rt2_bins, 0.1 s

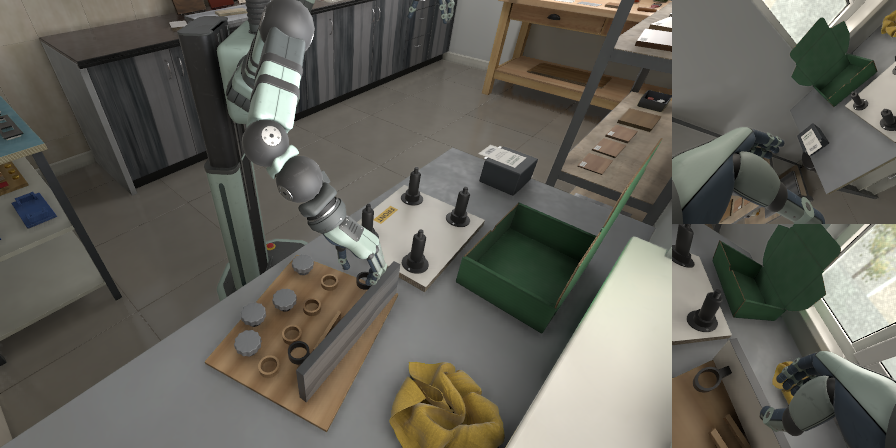R 351 -627 163, -1 2 -100, 97 -25 -1, 34, tips 13 17 104, 18 63 105, 3 64 105, -11 65 102. L 490 42 423, 0 1 -100, -91 42 1, 81, tips 13 10 103, 18 -89 104, 3 -89 105, -11 -90 102. Base. Camera 357 -1107 669, -7 76 -65, 100 9 0

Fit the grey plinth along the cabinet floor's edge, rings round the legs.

0 128 120 123 126 127 115 134 128 128 128 128 128 128 128 128 128 128 128 128 128 128 128 128 128 128 0 128 128 128 128 128 128 128 128 128 128 128 128 128 128 128
